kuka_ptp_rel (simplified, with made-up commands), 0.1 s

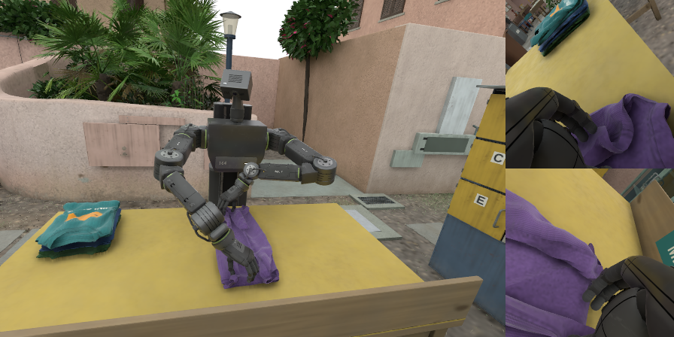R joints 84 17 -98 49 123 -52 -55, 659 -42 811, 1 1 -100, 30 95 1, 36, tips 13 15 104, 18 64 105, 3 63 105, -10 64 102, -23 65 92. L joints 80 27 -103 137 44 -57 47, 295 -43 813, 0 -2 -100, -27 96 -2, 35, tips 13 -15 104, 18 -63 105, 3 -63 105, -11 -64 102, -23 -65 92. Torso joints 622. Base. Camera 1220 -166 1329, -92 22 -32, 21 98 7

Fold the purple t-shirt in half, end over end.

R: PTP_REL {A1 0.10, A2 -0.01, A3 -0.13, A4 0.29, A5 -0.14, A6 0.21, A7 0.57}
R: GRIP(35.9)
L: PTP_REL {A1 0.03, A2 0.34, A3 -0.05, A4 0.20, A5 0.00, A6 0.09, A7 -0.12}
L: GRIP(35.2)
